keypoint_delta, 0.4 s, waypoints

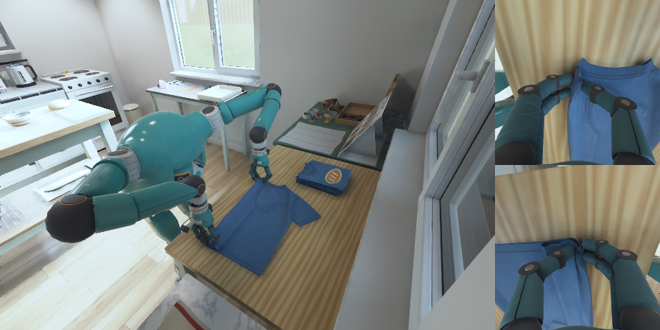R -172 669 528, 5 100 -5, -82 7 57, 12, tips 0 -14 144, 12 15 145, -12 15 146. L 34 663 854, 4 100 -2, 82 -5 -56, 12, tips 0 14 144, 12 -15 145, -12 -15 145. Base. Camera 687, -3 56 83, 100 5 0

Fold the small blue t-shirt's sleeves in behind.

R498499500527500483464501527t500476502i500514501m500515501 L498499502519500485471500518t500516501i500486501m500486501 B500500500
